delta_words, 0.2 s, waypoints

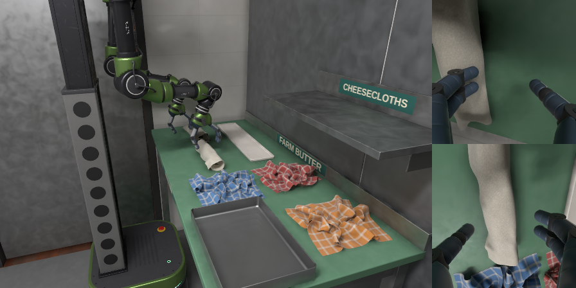R -44 508 1230, 21 97 7, 92 -22 31, 81, tips 0 -50 145, 12 49 147, -12 49 147. L -189 541 1512, 20 98 7, -93 21 -31, 69, tips 0 44 145, 12 -42 147, -12 -43 147. Base. Camera 1393, 0 39 92, 100 1 0

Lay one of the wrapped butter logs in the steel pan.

R right 0 open 1t500500500m500500500 L right 5 up 20 away 3 open 6t500503500i500496500m500497500 B500500500
